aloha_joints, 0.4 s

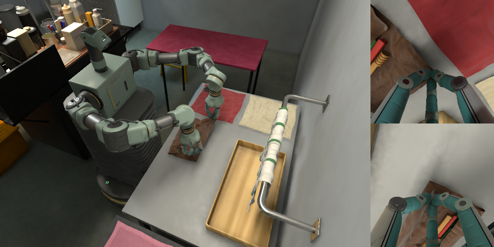R joints 110 25 -111 92 -105 88 38, 560 -115 846, 14 0 -99, -99 0 -14, 0, tips 0 -10 145, 5 3 143, -6 4 144. L joints 93 27 -84 81 -130 121 92, 569 148 849, 0 0 -100, 20 98 0, 0, tips 0 6 148, 7 -5 150, -8 -6 150. Torso joints 200. Base. Camera 839 -731 1769, -31 61 -73, 91 41 -4
[1.625, 0.470, -1.458, 1.415, -2.270, 2.111, 1.599, 0.00, 0.000, 0.006, 0.148, 0.007, -0.005, 0.150, -0.008, -0.006, 0.150, 1.917, 0.432, -1.933, 1.603, -1.841, 1.533, 0.661, 0.00, 0.000, -0.010, 0.145, 0.005, 0.003, 0.143, -0.006, 0.004, 0.144, 0.200, 0.000, 0.000, 0.000]

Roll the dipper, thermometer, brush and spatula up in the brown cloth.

[1.623, 0.466, -1.463, 1.400, -2.274, 2.107, 1.593, 0.07, 0.000, -0.009, 0.140, -0.013, 0.007, 0.136, 0.013, 0.008, 0.136, 1.910, 0.424, -1.938, 1.580, -1.838, 1.535, 0.645, 0.00, 0.000, -0.002, 0.141, -0.001, -0.001, 0.139, 0.002, -0.001, 0.139, 0.200, 0.000, 0.000, 0.000]
